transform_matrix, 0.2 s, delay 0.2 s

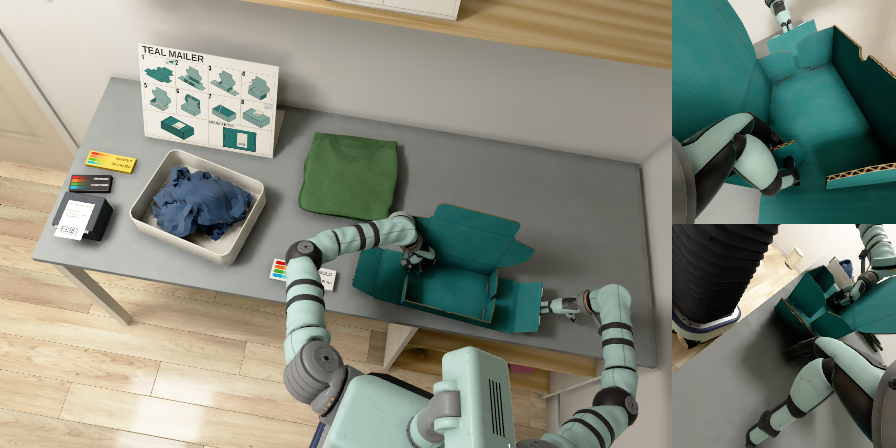R 544 -305 17, 1 -10 -100, -15 98 -10, 81, tips 13 -19 99, 18 93 102, 3 94 103. L 515 93 27, -32 -4 -95, -55 82 15, 0, tips 15 -28 90, 17 -39 89, 5 -39 53. Base. Camera -124 168 1496, 41 13 -90, 39 -92 5
right matrix: -0.989 -0.147 0.010 0.544 -0.147 0.984 -0.099 -0.305 0.005 -0.100 -0.995 0.017; gripper: 0.081; thumb: 0.013 -0.019 0.099; index: 0.018 0.093 0.102; middle: 0.003 0.094 0.103
left matrix: -0.772 -0.547 -0.323 0.515 -0.567 0.823 -0.037 0.093 0.286 0.154 -0.946 0.027; gripper: 0.000; thumb: 0.015 -0.028 0.090; index: 0.017 -0.039 0.089; middle: 0.005 -0.039 0.053
base: 0.000 0.000 0.000

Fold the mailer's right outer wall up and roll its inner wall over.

right matrix: -0.989 -0.147 -0.003 0.534 -0.147 0.989 -0.007 -0.232 0.004 -0.006 -1.000 0.059; gripper: 0.079; thumb: 0.012 -0.009 0.105; index: 0.018 0.081 0.105; middle: 0.003 0.081 0.106
left matrix: -0.765 -0.547 -0.339 0.514 -0.571 0.820 -0.035 0.093 0.297 0.167 -0.940 0.019; thumb: 0.020 -0.047 0.080; index: 0.020 -0.028 0.082; middle: 0.005 -0.038 0.052
